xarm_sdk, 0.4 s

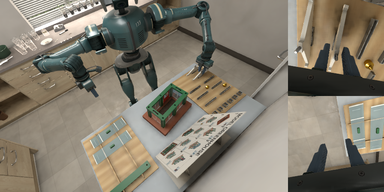R 370 -330 1093, 0 0 -100, 97 26 0, 40. L 360 429 867, 0 0 -100, 98 21 0, 26. Base. Camera 914 -176 1641, -57 12 -81, 38 91 -13
right.set_servo_cartesian([370.0, -329.8, 1092.5, 179.9, 0.2, 105.1])
right.set_gripper_position(308)
left.set_servo_cartesian([360.5, 429.3, 867.1, -180.0, 0.0, 102.0])
left.set_gripper_position(203)
base.move(0.0, 0.0, 0.0)

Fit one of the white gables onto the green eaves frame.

left.set_servo_cartesian([360.4, 429.3, 842.1, -180.0, 0.0, 102.0])
left.set_gripper_position(2)
base.move(0.0, 0.1, 0.0)
